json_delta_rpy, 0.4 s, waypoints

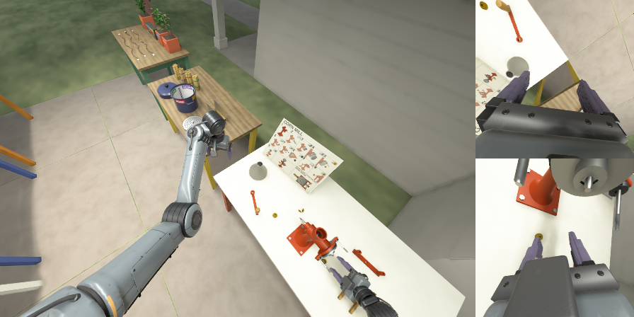R 297 -439 113, 63 25 -74, 78 -29 56, 55. L 620 193 355, 0 0 -100, 0 100 0, 94. Base. Camera 227 15 991, 52 12 -85, 22 -98 0

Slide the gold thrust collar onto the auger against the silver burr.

{"right": {"position": {"x": 3.2, "y": 2.6, "z": -27.1}, "rotation": {"roll": -0.2, "pitch": 23.0, "yaw": -16.1}}, "left": {"position": {"x": 0.0, "y": 0.1, "z": 0.1}}, "base": {"forward": 0.0, "left": -0.1, "turn_left": 0.0}}
